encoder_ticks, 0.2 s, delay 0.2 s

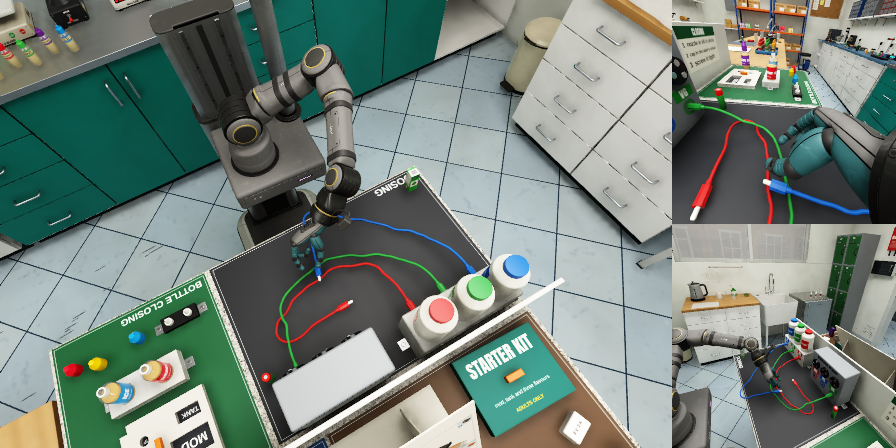R joints 94 -66 90 111 23 50 118, 495 8 88, 60 -17 -78, -30 -95 -2, 15, tips 13 20 104, 13 59 105, 5 37 62. Torso joints 536. Base. Camera 814 -18 899, -43 14 -89, 43 90 -6
3114,1300,3076,3312,2306,2620,3395,15,13,20,104,13,59,105,5,37,62,536,0,0,2048

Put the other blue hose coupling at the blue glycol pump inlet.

2997,1266,3086,3364,2281,2692,3488,15,13,20,104,12,59,105,5,37,62,535,0,0,2048
